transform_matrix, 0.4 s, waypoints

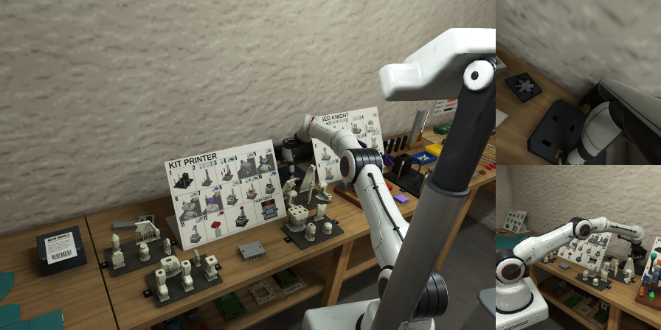R 902 26 36, -6 3 -100, 95 30 -5, 86, tips 21 -11 175, 22 131 179, 9 62 106, -14 57 94, -30 55 84. Base. Camera -382 518 853, 83 -22 -51, -22 -97 6
matrix: -0.300 0.952 -0.060 0.902 0.953 0.302 0.027 0.026 0.044 -0.049 -0.998 0.036; gripper: 0.086; thumb: 0.021 -0.011 0.175; index: 0.022 0.131 0.179; middle: 0.009 0.062 0.106; ring: -0.014 0.057 0.094; little: -0.030 0.055 0.084
base: 0.000 0.000 0.000

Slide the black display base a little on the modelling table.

matrix: -0.311 0.950 -0.016 0.904 0.949 0.311 0.050 0.028 0.052 0.000 -0.999 0.022; gripper: 0.062; thumb: 0.022 0.025 0.177; index: 0.022 0.108 0.179; middle: 0.009 0.061 0.100; ring: -0.014 0.057 0.090; little: -0.029 0.056 0.080
